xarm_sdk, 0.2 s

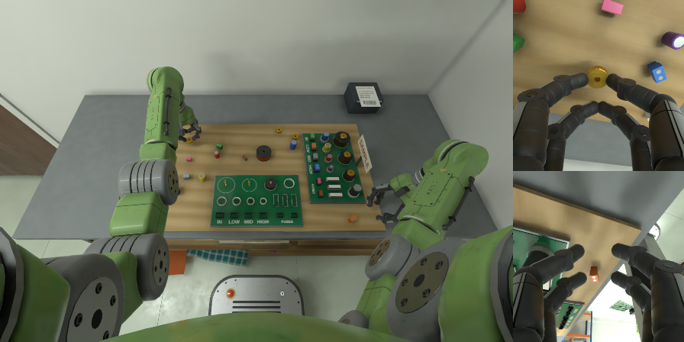R 354 -377 62, -12 32 -94, -93 -36 0, 29, tips 18 -23 147, 18 22 146, -18 22 146, -18 -23 146. L 646 255 59, 9 2 -100, -21 98 0, 18, tips 18 15 146, 18 -19 146, -18 -5 145, -18 6 145. Base. Head 0 60. Camera 101 1 741, 50 0 -87, 0 -100 0
right.set_servo_cartesian([354.2, -376.8, 62.5, -180.0, 19.9, -68.6])
right.set_gripper_position(196)
right.move_thumb(18.4, -22.6, 146.7)
right.move_index(18.4, 22.4, 146.3)
right.move_middle(-18.4, 22.4, 146.3)
right.move_ring(-18.4, -22.7, 146.5)
left.set_servo_cartesian([646.1, 255.0, 58.6, 179.9, 5.3, -167.8])
left.set_gripper_position(120)
left.move_thumb(18.0, 15.1, 146.1)
left.move_index(18.4, -18.7, 146.1)
left.move_middle(-18.4, -5.2, 145.3)
left.move_ring(-18.4, 5.6, 145.1)
base.move(0.0, 0.0, 0.0)
head.move(0.1, 60.1)

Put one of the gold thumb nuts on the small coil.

right.set_servo_cartesian([353.7, -377.2, 62.4, -179.9, 19.9, -68.6])
right.set_gripper_position(199)
right.move_thumb(18.4, -22.9, 146.8)
right.move_index(18.4, 22.8, 146.4)
right.move_middle(-18.4, 22.8, 146.4)
right.move_ring(-18.4, -23.0, 146.6)
left.set_servo_cartesian([613.7, 211.1, 75.1, 179.6, 4.8, -142.3])
left.set_gripper_position(21)
left.move_thumb(18.0, 3.8, 141.1)
left.move_index(18.4, -1.8, 139.6)
left.move_middle(-18.4, 8.5, 138.0)
left.move_ring(-18.4, -8.1, 137.7)
base.move(0.0, 0.1, 0.0)
